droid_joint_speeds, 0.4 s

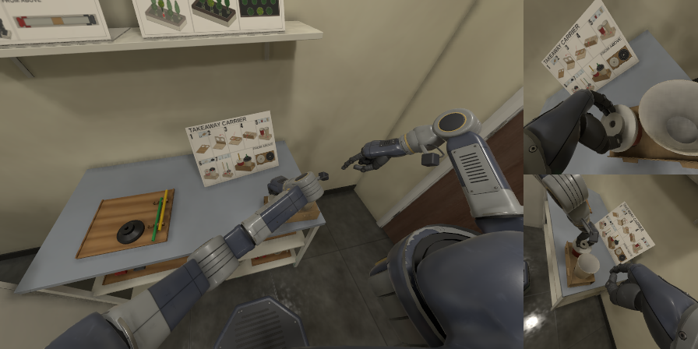R joints 90 71 -66 85 98 -89 -52, 410 -451 283, 0 0 -100, 72 69 0, 0, tips 33 78 95, 29 110 122, 6 40 64, -10 37 59, -22 37 55. L joints -44 52 -29 50 -16 -91 78, 481 -192 131, 3 3 -100, -96 -26 -4, 43, tips 14 -18 124, 24 -75 125, 7 -76 126, -10 -43 57, -22 -42 51. Torso joints 660. Base. Camera 109 -22 719, 64 -16 -75, -24 -97 0

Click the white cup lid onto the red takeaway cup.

[0.01, 0.00, 0.00, 0.01, 0.00, 0.00, 0.00, 1.00, 0.000, 0.000, 0.000, 0.000, 0.000, 0.000, 0.000, 0.000, 0.000, 0.000, 0.000, 0.000, 0.000, 0.000, 0.000, 0.08, -0.03, 0.01, 0.23, 0.01, -0.14, -0.14, 0.34, 0.003, 0.025, 0.000, 0.000, -0.022, 0.000, 0.000, -0.023, 0.000, 0.000, 0.003, 0.013, -0.001, 0.003, 0.008, 0.001, 0.000, 0.000, 0.000]
